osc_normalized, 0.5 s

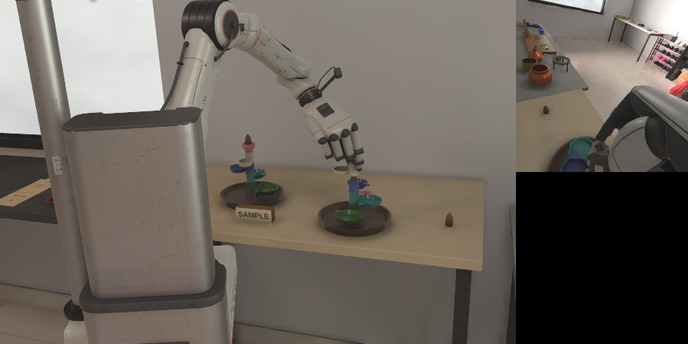R 467 -425 179, 11 -32 -94, -94 -33 0, 11, tips 23 43 176, 22 86 178, 9 65 89, -15 61 79, -32 60 72. Camera -998 -198 668, 95 2 -32, 0 -100 -6

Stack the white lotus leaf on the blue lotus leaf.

[-0.003, -0.001, -0.088, 0.000, 0.000, 0.000, 1.00, -0.011, 0.003, 0.001, 0.000, 0.000, 0.000, 0.000, 0.000, 0.000, 0.000, 0.000, 0.000, 0.002, -0.007, 0.000]
